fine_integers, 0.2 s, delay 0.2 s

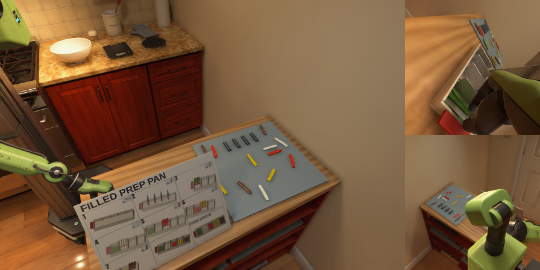R 270 -552 48, 4 -42 -91, 99 10 0, 8, tips 15 30 124, 16 62 126, 6 43 72, -10 40 66. Base. Camera 456 -1085 830, 23 68 -69, 94 -34 -1
27032,-55155,4751,18705,20695,-4090,767,1509,2985,12447,1565,6181,12589,632,4323,7228,-975,4015,6571,0,0,0

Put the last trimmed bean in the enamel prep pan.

27296,-55416,8572,18862,21181,-3941,1627,1490,2500,12450,1477,6921,12590,631,4315,7371,-975,4015,6581,-18,0,-6
